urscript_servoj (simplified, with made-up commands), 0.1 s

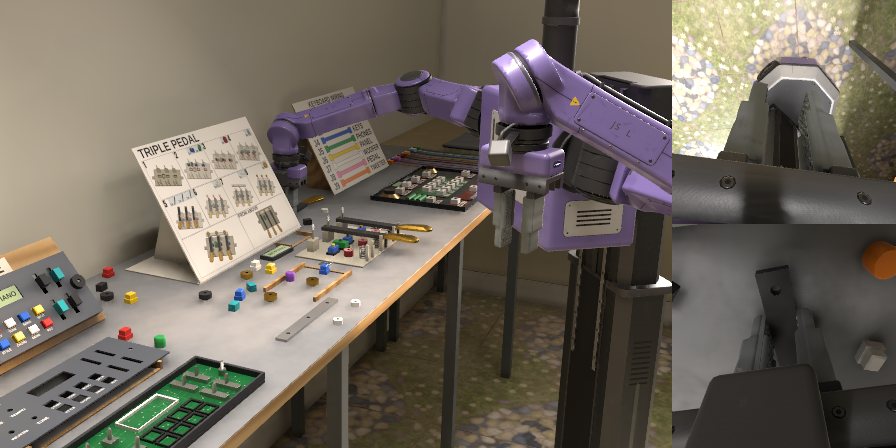R joints 113 77 47 73 77 85 90, 468 -601 13, 0 0 -100, 84 -55 0, 21. L joints 102 103 111 123 2 -165 -43, 308 441 264, 0 0 -100, 61 -79 0, 27. Torso joints 689. Base. Camera 736 1379 597, -19 -94 -30, -98 20 0
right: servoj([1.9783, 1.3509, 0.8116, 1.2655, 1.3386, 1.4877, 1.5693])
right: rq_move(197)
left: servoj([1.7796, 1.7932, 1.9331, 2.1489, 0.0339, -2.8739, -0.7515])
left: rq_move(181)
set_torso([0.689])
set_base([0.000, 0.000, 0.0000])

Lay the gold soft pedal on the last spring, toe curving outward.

right: servoj([2.0151, 1.3666, 0.8115, 1.2821, 1.3061, 1.5278, 1.5592])
right: rq_move(254)
left: servoj([1.7801, 1.7943, 1.9330, 2.1495, 0.0341, -2.8738, -0.7521])
set_base([0.000, 0.000, 0.0001])
